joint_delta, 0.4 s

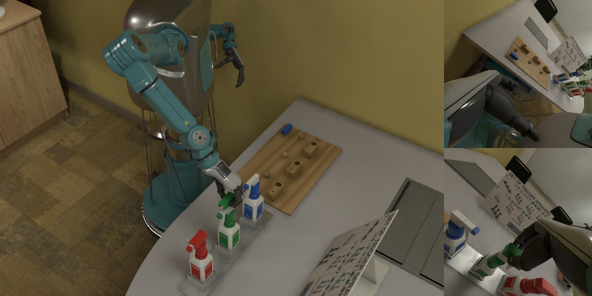R joints 19 125 -63 113 51 -10 76, 304 -603 265, 0 1 -100, 89 -46 0, 18, tips 14 28 124, 21 61 125, 4 62 125. L joints -35 12 15 134 76 -82 35, 190 132 183, -32 -92 -22, -80 14 58, 96, tips 15 12 123, 21 -106 124, 4 -106 125. Torso joints 366. Base. Camera 428 -1448 1281, -12 71 -69, 99 16 -1

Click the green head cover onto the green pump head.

R509493496500492492501485t501505499i500497499m500498499 B500500500
